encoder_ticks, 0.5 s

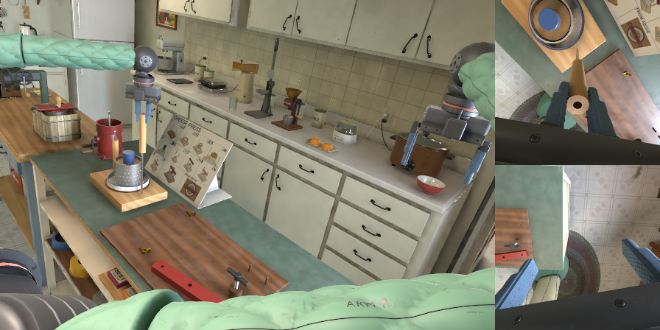R joints 140 63 -123 87 110 -103 21, 740 -573 514, 0 0 -100, 0 -100 0, 110. L joints 114 50 -107 92 105 -91 63, 838 343 351, 0 0 -100, 40 -92 0, 23. Torso joints 705. Base. Camera -30 -499 749, 83 39 -41, 48 -87 15
3638,2762,653,3043,3300,872,2284,110,3344,2618,833,3091,3239,1013,2767,23,705,0,0,2048

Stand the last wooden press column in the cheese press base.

3638,2762,653,3043,3300,872,2284,110,3335,2620,833,3094,3233,1021,2768,0,705,0,0,2048
